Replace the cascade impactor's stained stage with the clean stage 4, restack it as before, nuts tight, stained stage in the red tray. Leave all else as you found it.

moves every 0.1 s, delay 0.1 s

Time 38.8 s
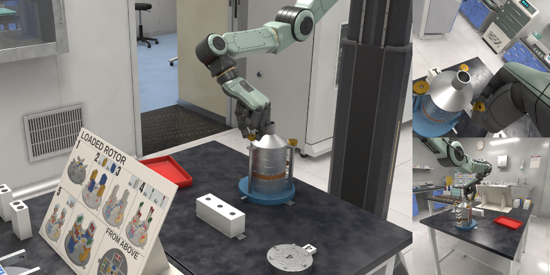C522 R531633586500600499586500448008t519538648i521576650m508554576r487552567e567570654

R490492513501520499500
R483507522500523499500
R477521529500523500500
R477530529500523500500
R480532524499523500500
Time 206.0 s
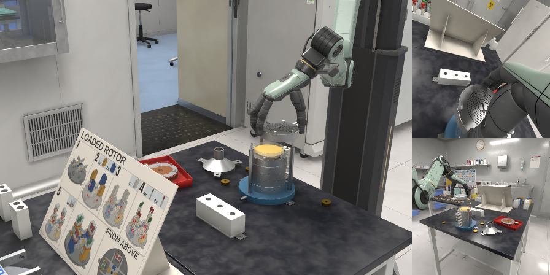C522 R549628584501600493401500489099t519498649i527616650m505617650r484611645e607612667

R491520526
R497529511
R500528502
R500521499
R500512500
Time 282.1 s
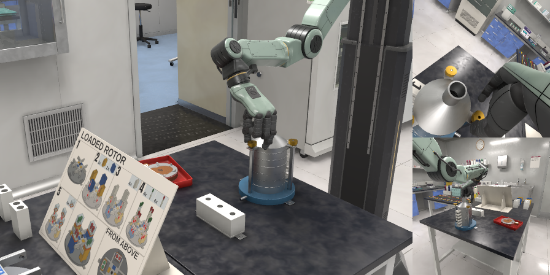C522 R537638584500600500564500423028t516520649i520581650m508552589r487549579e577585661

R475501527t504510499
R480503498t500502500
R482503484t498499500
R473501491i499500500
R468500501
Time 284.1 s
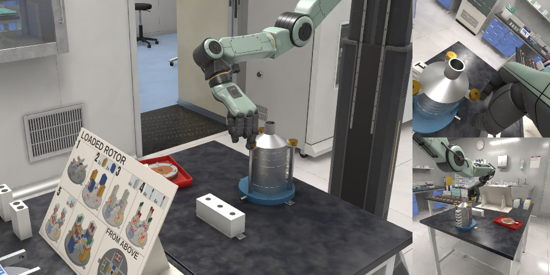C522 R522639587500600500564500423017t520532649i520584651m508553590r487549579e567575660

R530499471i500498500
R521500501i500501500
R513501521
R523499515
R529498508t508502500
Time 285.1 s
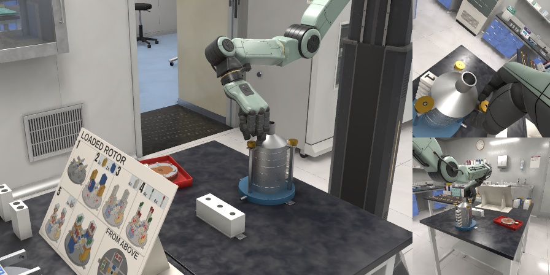C522 R531639590500600500564499423015t522533648i521582650m508553590r487549579e575585665

R468500499t498498500
R480500495i499494499
R511499473i500492499
R529499469i500497499
R523500494i500499500
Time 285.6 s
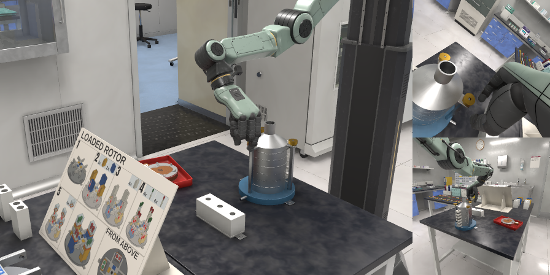C522 R527639580501600500564499423016t519531648i520581650m508553590r487549579e567572657

R513501520i500501500
R520499517t502500501
R531498506t507502501
R511499518t510508500
R481501535t508514499
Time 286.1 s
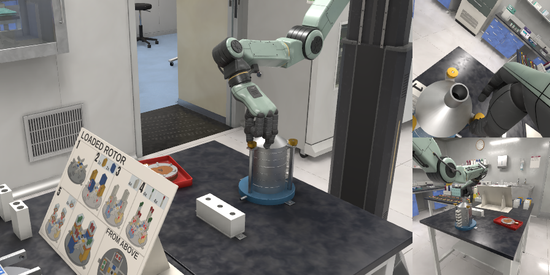C522 R538638585500600500564500423025t518523650i520581650m508553590r487549579e578586662

R475503517t502506499
R483503487t498500500
R481502484
R471500497
R473500500
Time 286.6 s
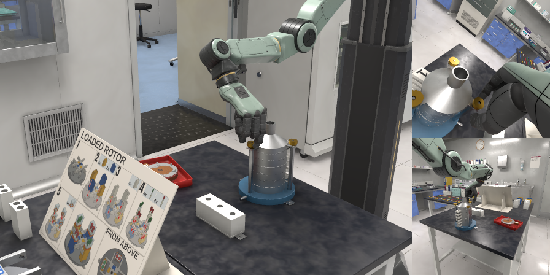C522 R527640587501600500564500423019t520532649i520587651m508553590r487549579e571580661

R500499480i500492499
R527499465
R528500484i500499500
R515500514
R516499519
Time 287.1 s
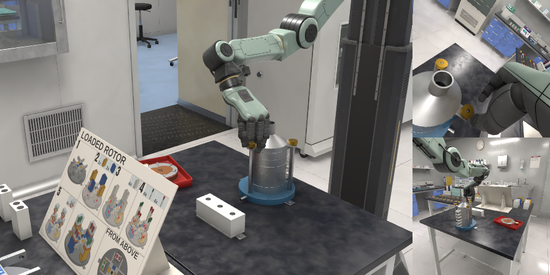C522 R531639580499600500564501423016t516531649i520581650m508553590r487549579e571575656

R530499507
R520499513t509506499
R489500533t509514498
R474501524t503508499
R480503494t499501500
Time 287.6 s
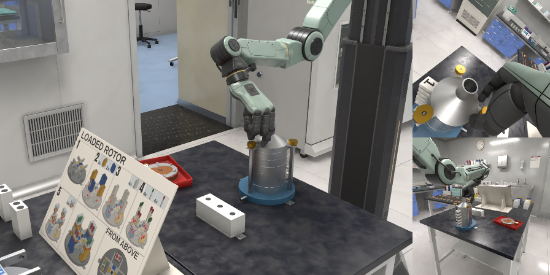C522 R533639592499600500563500423016t522532648i520581650m508553590r487549579e577588665

R482503484
R474500493t498498500
R468500503
R485500496i500492499
R511499483
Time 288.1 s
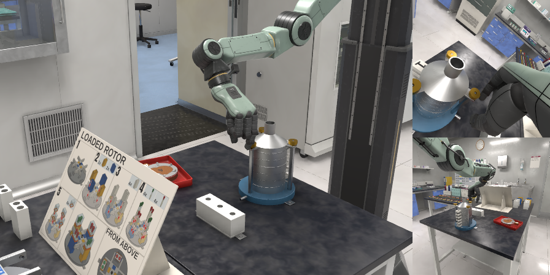C522 R522640587500600500564500423018t520531648i520583650m508553590r487549579e566574660

R525499487i500499500
R525500504
R515501510i500501500
R504500506
hold
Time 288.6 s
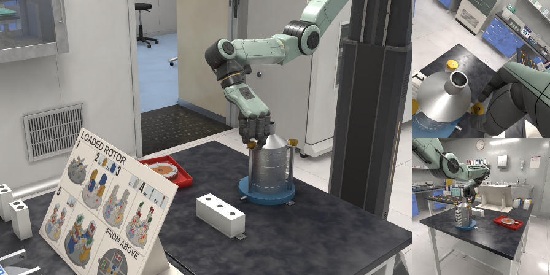C522 R531639586499600500564500423017t520531648i520581650m508553590r487549579e573582661

hold
hold
hold
R501499501
hold
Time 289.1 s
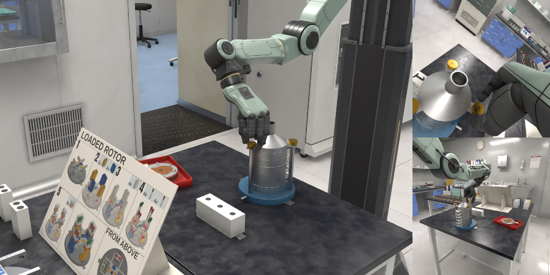C522 R531640586500600500564500423017t520531648i520581650m508553590r487549579e573582661

R500500501
hold
hold
R492500492
R485500484
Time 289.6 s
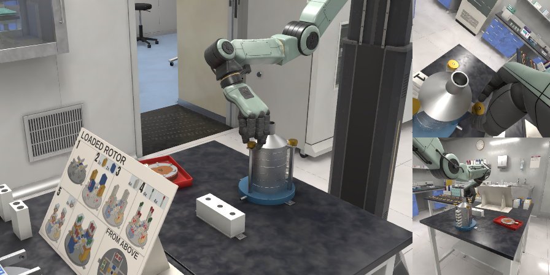C522 R531640586500600500564500423017t520531648i520581650m508553590r487549579e573582662

R494499478
R508500479
R512499498
R509498522
R517499522
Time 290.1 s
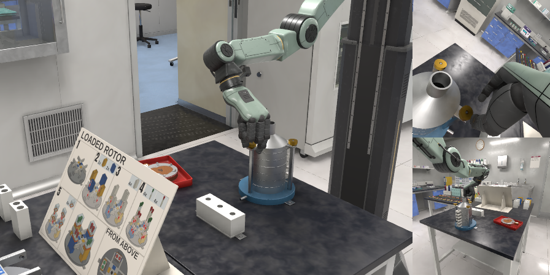C522 R531639580500600500564500423016t516531648i520581650m508553590r487549579e571575656

R532499506t506500501
R520500511t509505501
R489502533t512513500
R475504526t507510499
R481503495t500502499
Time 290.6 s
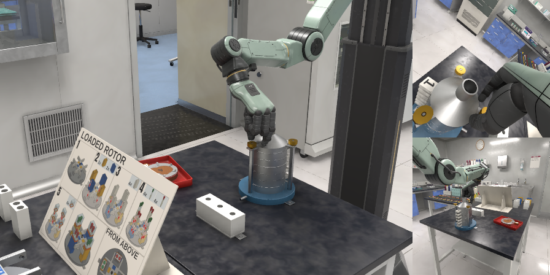C522 R533639592499600500563501423017t522531649i520581650m508553590r487549579e577588665

R482502483t497499500
R471500492
R469500496
R496500479i499490499
R524500466i500493499
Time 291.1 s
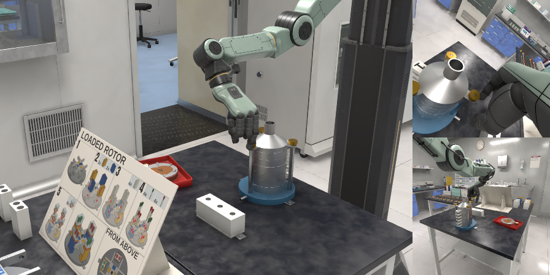C522 R523640586501600500564500423018t520531649i520584650m508553590r487549579e567574660

R528499485i500499500
R517499515
R519499518
R532499505t507501500
R517500515t513504500
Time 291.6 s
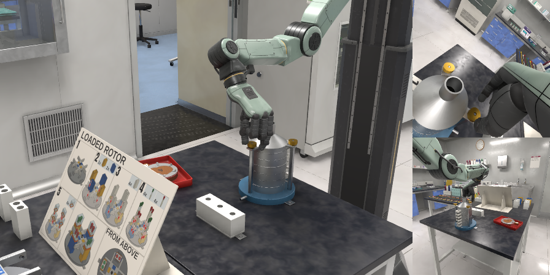C522 R534638583499600499564500423023t507525648i520581650m508553590r487549579e575582661

R488504538t518510500
R476506526t513506500
R482503492t501501500
R481503483t496499500
R470500494
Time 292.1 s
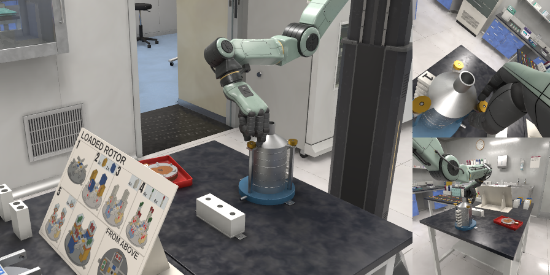C522 R531640588501600500564499423016t523532648i521583651m508553590r487549579e574584664

R471499501t497499500
R493499491i501491498
R517499483
R525499494i500499500
R521500507
